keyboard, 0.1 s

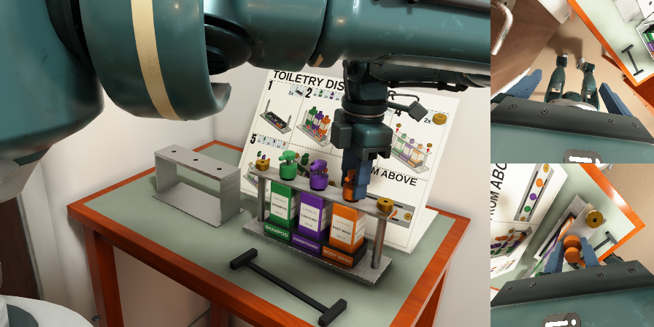R 186 345 660, 0 100 1, 25 1 -97, 32. L -305 121 612, 0 100 0, 99 0 -12, 110. Base. Camera 1257, 0 42 91, 100 -1 0

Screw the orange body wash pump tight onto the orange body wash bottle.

R> x6
